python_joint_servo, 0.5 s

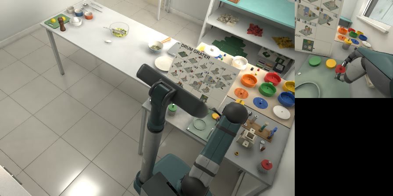R joints -17 44 107 -12 31, 631 205 951, 4 34 -94, 99 -14 0, 17, tips 16 25 124, 15 70 125, 6 44 67. Torso joints 734. Base. Camera -336 -53 2150, 45 44 -78, 77 -64 7
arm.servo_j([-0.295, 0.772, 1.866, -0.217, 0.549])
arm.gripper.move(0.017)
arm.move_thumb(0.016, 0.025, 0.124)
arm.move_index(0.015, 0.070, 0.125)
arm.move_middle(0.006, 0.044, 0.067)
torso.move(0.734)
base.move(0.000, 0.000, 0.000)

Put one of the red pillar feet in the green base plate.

arm.servo_j([-0.293, 0.956, 1.799, -0.337, 0.549])
arm.gripper.move(0.002)
arm.move_thumb(0.016, 0.026, 0.124)
arm.move_index(0.015, 0.067, 0.125)
arm.move_middle(0.006, 0.044, 0.068)
